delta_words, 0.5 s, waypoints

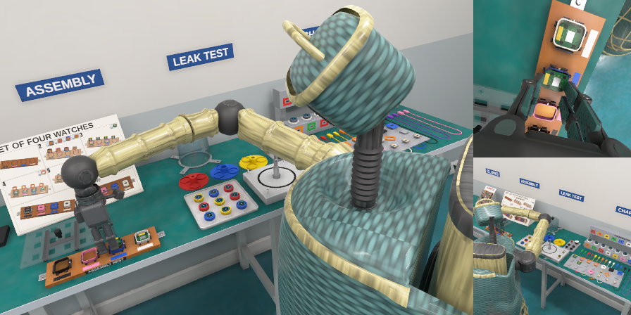R -440 632 720, 1 100 -1, 39 -1 -92, 40. Base. Camera 1459, -5 49 87, 99 11 0

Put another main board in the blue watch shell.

R down 4 tipaway 0 close 3 B500500500
